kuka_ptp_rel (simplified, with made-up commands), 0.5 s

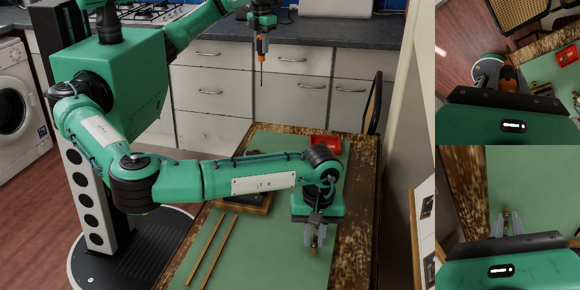R joints 87 38 -90 70 89 -87 -72, 725 -299 793, 0 0 -100, -97 -25 0, 19. L joints 129 73 -101 121 114 -106 104, 422 367 1022, 1 -1 -100, 81 -59 1, 31. Torso joints 474. Base. Camera 786 -1013 1469, -32 80 -51, 94 35 -5

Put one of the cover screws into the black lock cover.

R: PTP_REL {A1 -0.14, A2 0.11, A3 0.15, A4 -0.08, A5 0.02, A6 0.25, A7 -0.21}
R: GRIP(2.1)
L: GRIP(0.0)
